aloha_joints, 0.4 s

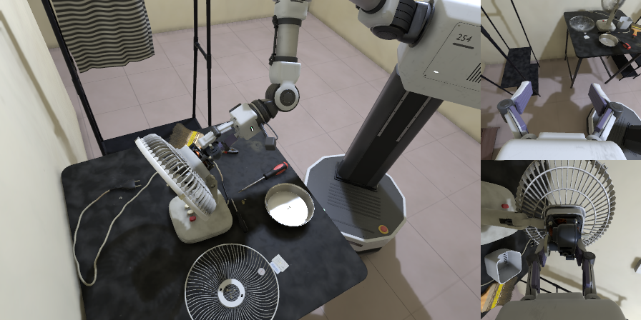R joints 135 47 106 19 54 50, 620 -613 997, 69 -60 -41, 32 -25 91, 46. L joints 151 45 120 60 -23 40, 545 273 1061, 51 -69 -51, -81 -59 -2, 96. Torso joints 663. Camera 1068 -445 1533, -63 -12 -77, -30 95 10
[2.640, 0.793, 2.095, 1.040, -0.407, 0.696, 1.00, 2.350, 0.812, 1.841, 0.330, 0.937, 0.876, 0.47, 0.663]

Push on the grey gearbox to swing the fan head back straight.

[2.640, 0.793, 2.094, 1.040, -0.408, 0.696, 1.00, 2.344, 0.812, 1.844, 0.313, 0.951, 0.900, 0.07, 0.663]
